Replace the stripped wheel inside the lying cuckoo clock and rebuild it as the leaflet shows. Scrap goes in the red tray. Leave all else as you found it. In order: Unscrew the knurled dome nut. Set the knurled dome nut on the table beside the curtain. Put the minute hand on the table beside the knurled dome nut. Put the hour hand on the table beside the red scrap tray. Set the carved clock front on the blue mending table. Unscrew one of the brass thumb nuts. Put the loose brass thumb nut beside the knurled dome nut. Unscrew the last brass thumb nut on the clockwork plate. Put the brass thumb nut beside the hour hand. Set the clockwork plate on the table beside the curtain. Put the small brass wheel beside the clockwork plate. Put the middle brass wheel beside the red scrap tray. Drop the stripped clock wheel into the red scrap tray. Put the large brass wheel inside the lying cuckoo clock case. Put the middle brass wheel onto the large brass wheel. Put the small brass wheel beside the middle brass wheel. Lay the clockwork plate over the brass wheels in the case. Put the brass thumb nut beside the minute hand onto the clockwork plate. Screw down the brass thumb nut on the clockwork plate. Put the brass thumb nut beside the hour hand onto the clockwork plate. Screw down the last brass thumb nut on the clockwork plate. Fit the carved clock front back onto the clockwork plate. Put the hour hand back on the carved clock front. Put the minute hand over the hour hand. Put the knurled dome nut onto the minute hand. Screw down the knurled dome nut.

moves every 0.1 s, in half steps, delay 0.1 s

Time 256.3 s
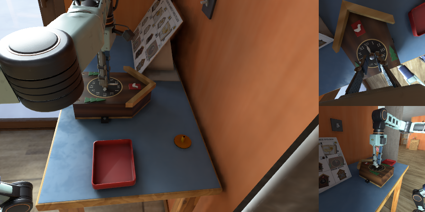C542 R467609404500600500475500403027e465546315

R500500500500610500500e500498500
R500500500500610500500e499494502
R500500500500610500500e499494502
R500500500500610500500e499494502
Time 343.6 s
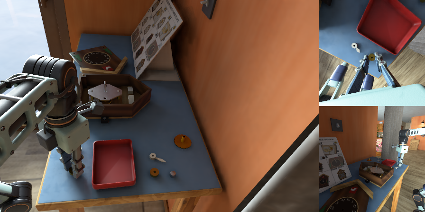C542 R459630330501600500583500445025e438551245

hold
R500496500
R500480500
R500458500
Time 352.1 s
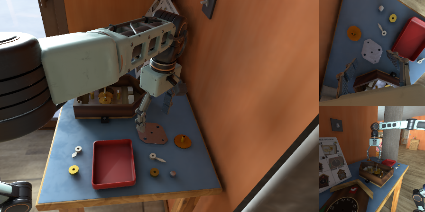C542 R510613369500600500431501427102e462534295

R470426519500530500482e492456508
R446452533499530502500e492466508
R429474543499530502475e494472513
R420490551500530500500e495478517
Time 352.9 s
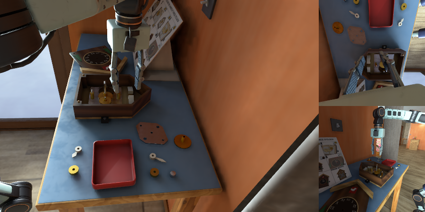C542 R483599386501600500406501465048e459521302

R426512547501528502482e499492535
R446526533502526501500e502502525
R470542519502518501500
R488558507
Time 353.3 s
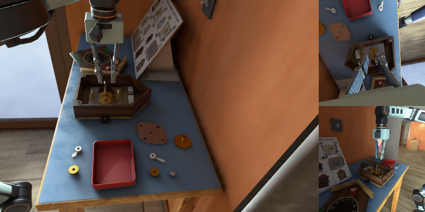C542 R469603395501600500401501484026e460521309

R499558502
R502546501500500500500
R500528500
hold
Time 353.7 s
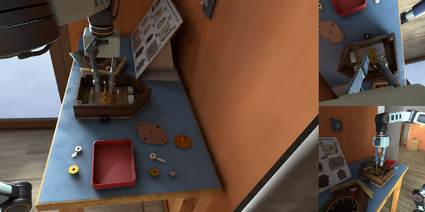C542 R468614396500600500401500486026e461525310

hold
hold
R500500500
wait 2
R500512500e504514499
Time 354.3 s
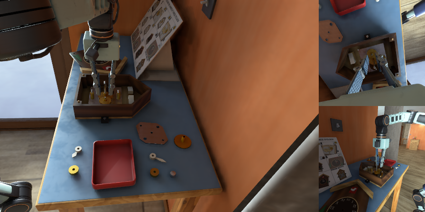C542 R468614396500600500401500486026e461525310

R500524500
R500528500
R500526500
R500522500
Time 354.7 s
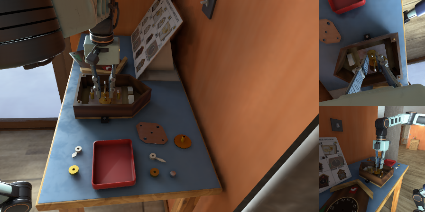C542 R468619396500600500401500486026e462528310

R502518501
R500510500
hold
hold
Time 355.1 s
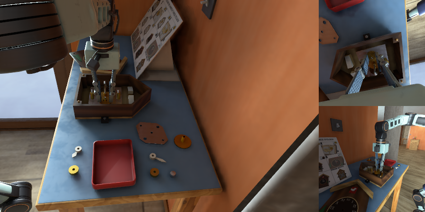C542 R468622396500600500401500486026e462529311

R502500499500500500474
hold
hold
hold
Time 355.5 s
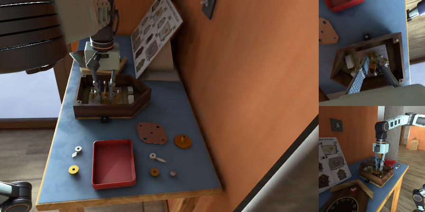C542 R468622395500600500401500486015e462529310

hold
hold
hold
hold
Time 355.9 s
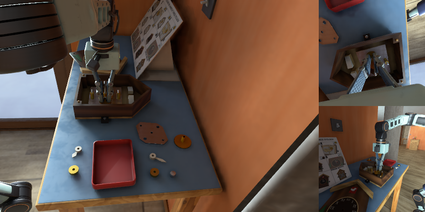C542 R468622395500600500401500486011e462529310

R500478500
R500454500e495482495
R500432500e491472494
R500422500e489464495
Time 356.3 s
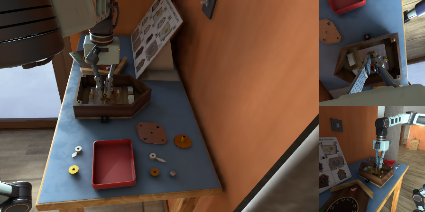C542 R468614395500600500401500486011e461525309

R499416502e486460496
R498422499e486464496
R506440487e489472487
R513458473e492480475
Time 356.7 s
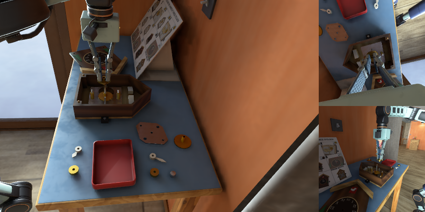C542 R469597394501600500401501486011e458517307

R523478452e495490457
R534488434e494496445
R539496423e491498433
R537502423e490502435
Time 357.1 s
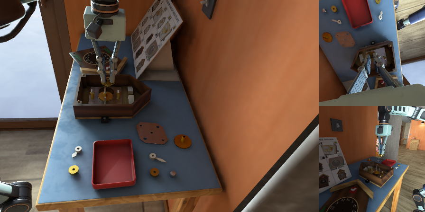C542 R475594381500600501401500486011e457516295

R535516431e492510444
R529532444e497516458
R518556461e503526472
R510574478e510534486
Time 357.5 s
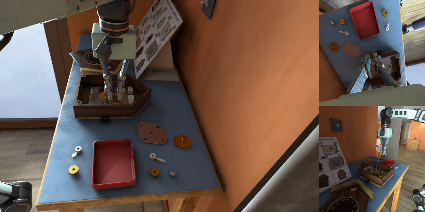C542 R481601369500600500401500486011e456520285

R504580491e513540497
R502578499
R500564500
R500546500
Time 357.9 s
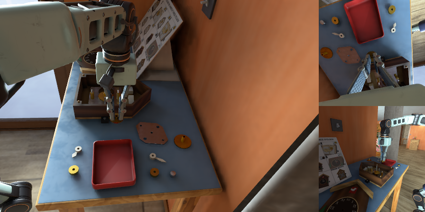C542 R482616368500600500401500486011e458526285

R498530499
R500520500
R500518500
R500518500
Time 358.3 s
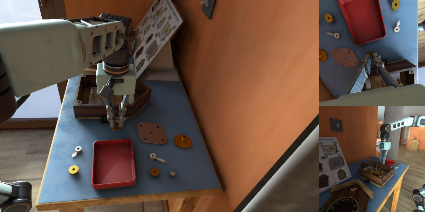C542 R482623368500600500401500486011e459529286

R500516500
R500514500e504516501
R500510500e502512499
hold
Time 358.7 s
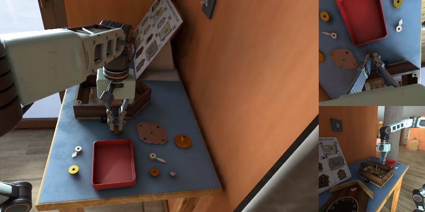C542 R482626368500600500401500486011e460532286

hold
R500502500500500500514
hold
hold
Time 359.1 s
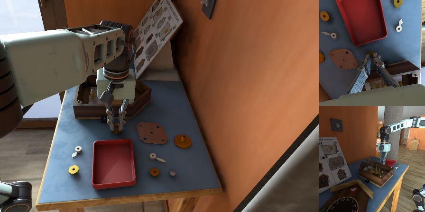C542 R482626368500600500401500486016e460532286

hold
hold
hold
R501494498
R501476498
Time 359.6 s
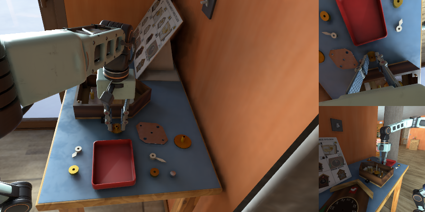C542 R482626368500600500401500486026e460531285

R500448500
R499424502e489464495
R497412505e488462499
R494410513e488460507
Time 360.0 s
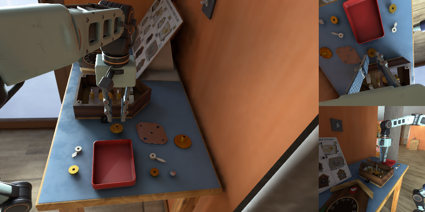C542 R482611368501600500401501486026e457524284

R486424531e495464528
R476450558e504478549
R468476581e511490569
R461490591e512496582
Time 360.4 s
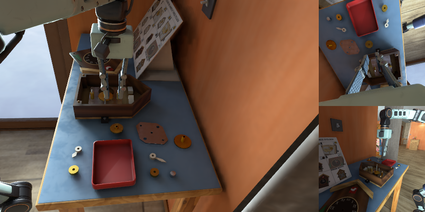C542 R478599377500600500401500486026e457519290

R461498593e511502586
R461504593e507506584
R466514580e503508573
R476526560e504516555
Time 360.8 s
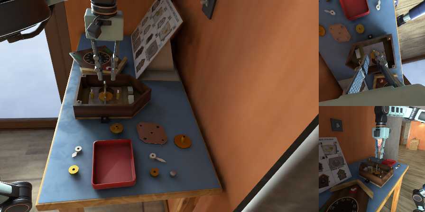C542 R469600399500600499401500486026e459519312

R486542536e506522533
R496558514e509530513
R499566502
R501566498
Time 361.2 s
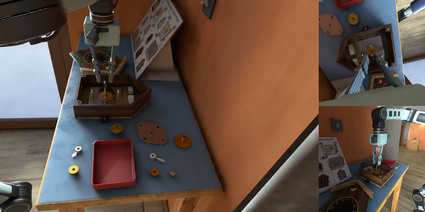C542 R467611404500600500401500486026e461525317

R500556500
R500540500
R500530500e505518497
R501522498e504518499
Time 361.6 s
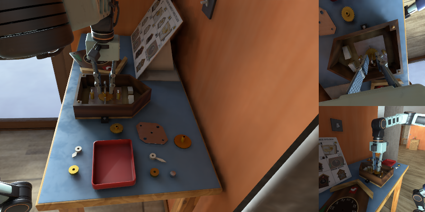C542 R467621404500600500401500486026e462530318

R501516498
R500508500
hold
hold
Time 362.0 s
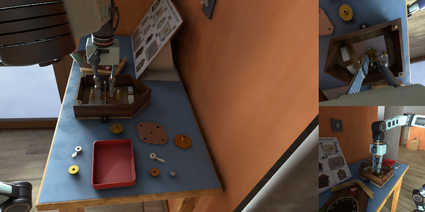C542 R467623404500600500401500486026e462531318

R500500500500500500475
hold
hold
hold
hold
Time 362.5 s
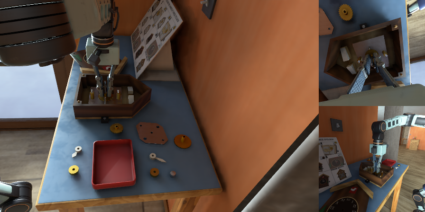C542 R467623404500600500401500486012e462531318

hold
hold
hold
R500476500
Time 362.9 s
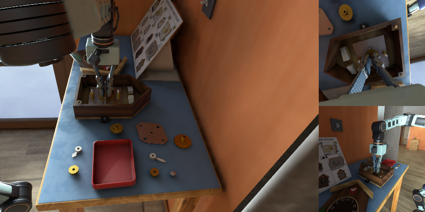C542 R467623404500600500401500486011e462531318

R500452500
R500432500e493470494
R500422500e491466494
R500418500e489462495
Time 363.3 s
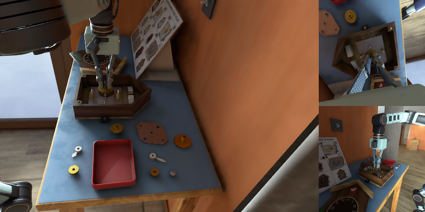C542 R467610404500600500401500486011e461525317

R499422498e487462493
R499438479e489468479
R497454458e492474459
R496474429e493478432
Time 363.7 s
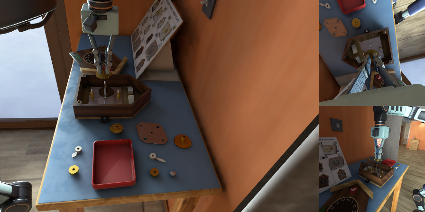C542 R467596399501600500401501486011e458517311

R494492405e491484411
R493498395e483486398
R493502395e478490403
R495512401e478498409
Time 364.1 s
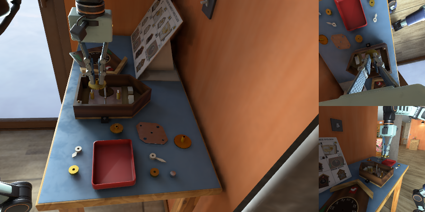C542 R465595377501600501401501486011e454514290

R496526412e479506422
R496554437e491520448
R497578464e505534472
R500588485e515538498
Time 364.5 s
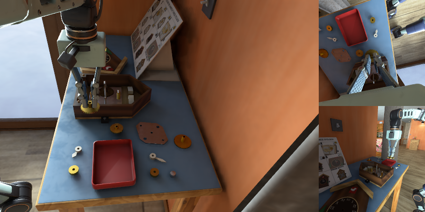C542 R464606363500600500401500486011e452518277

R501580496e517536507
R500564500e514530510
R500546500e509522504
R498530499e506516502
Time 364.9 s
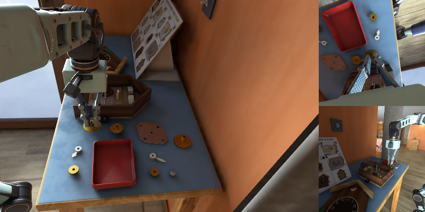C542 R464621363500600500401500486011e456525279

R500520500
R500518500
R500518500
R500516500
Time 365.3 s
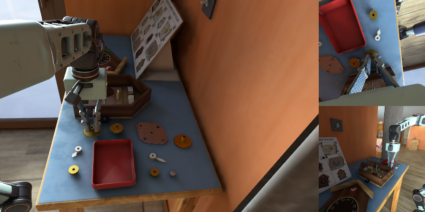C542 R464625363500600500401500486011e456527279

R500514500
R500508500
hold
hold
R500504500500500500515
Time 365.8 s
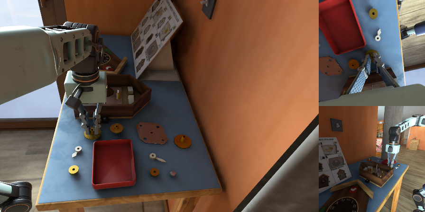C542 R464627363500600500401500486011e457528279

hold
hold
hold
R500488500
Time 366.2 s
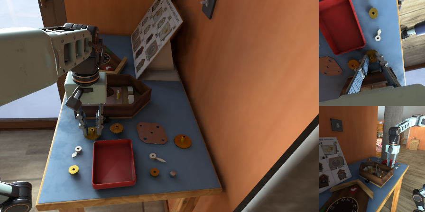C542 R464627363500600500401500486027e457528279

R500470500
R500446500e490478491
R500420500e484466490
R501408504498500501500e484456498
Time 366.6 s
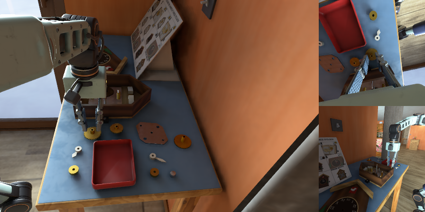C542 R464619363500600500401501486027e454522278

R500408515496500501500e488456515
R500426537492500500500e499460549
R501448566486500498500e514470595
R501472589480500497500e523486630
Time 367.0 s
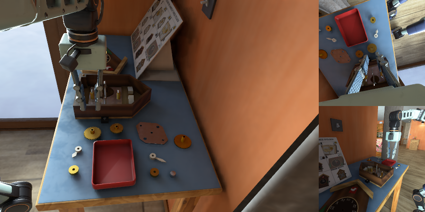C542 R465600368501600496401500486027e454514288

R503490600478500496500e521500648
R501498606478500496500e509508655
R501500606478500496500e496518656
R502502604479500494500e484526653
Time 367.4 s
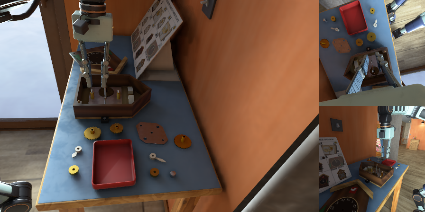C542 R465598390502598479401499486027e457516322

R503504604479500494500e471534650
R503514590483500495500e466540630
R501528566488498497500e471542596
R502544538493498496500
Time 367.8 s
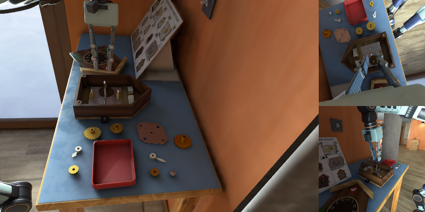C542 R465600411504593465401499486027e450525351

R502562515
R503570503
R502570499
R501560498e509532498
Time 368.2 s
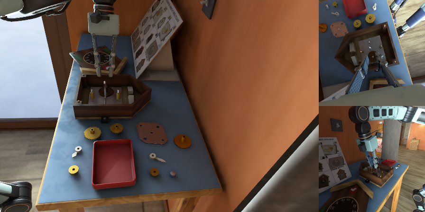C542 R466613414505592462401500486027e450532355

R500544500
R500528500
R500522500
R500516500
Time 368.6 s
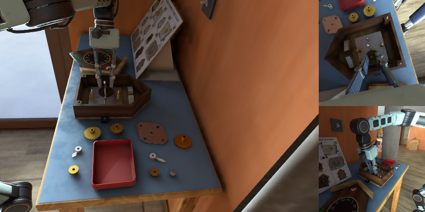C542 R465622414505593462401500486027e451536355

R502508501
R500502500
hold
R500500500500500500473
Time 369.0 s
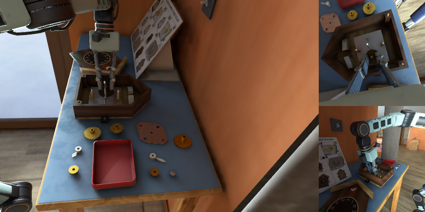C542 R465624414506593463401500486027e451536355

hold
hold
hold
hold
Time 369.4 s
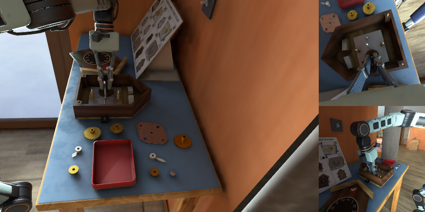C542 R465624414506593463401500486012e451536355

hold
hold
hold
R500478500
R500452500
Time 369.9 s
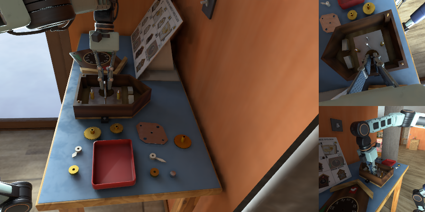C542 R465623414505593463401500486011e451535355

R500432500e499470489
R500422500
R500418500
R499420498e482444497
